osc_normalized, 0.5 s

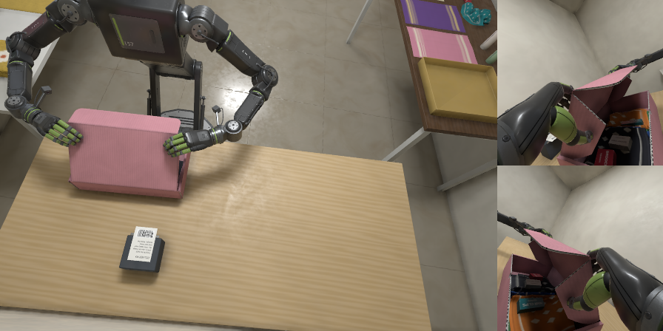R 447 -176 181, 23 75 -62, 38 52 77, 66, tips 14 6 124, 21 88 125, 4 85 125, -12 81 121, -27 83 109. L 441 170 183, 24 -76 -61, -40 49 -77, 64, tips 14 -7 124, 21 -88 125, 4 -85 125, -13 -82 122, -28 -84 109. Base. Camera 910 390 1082, -43 5 -90, -8 99 10

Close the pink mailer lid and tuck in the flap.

[-0.043, -0.005, -0.068, -0.004, -0.081, 0.007, -0.33, 0.000, 0.000, 0.000, 0.000, 0.000, 0.000, 0.000, 0.000, 0.000, 0.000, 0.000, 0.000, 0.000, 0.000, 0.000, -0.043, 0.005, -0.066, -0.005, -0.084, 0.000, -0.31, 0.000, 0.000, 0.000, 0.000, 0.000, 0.000, 0.000, 0.000, 0.000, 0.000, 0.000, 0.000, 0.000, 0.000, 0.000, 0.000, 0.000, 0.000]
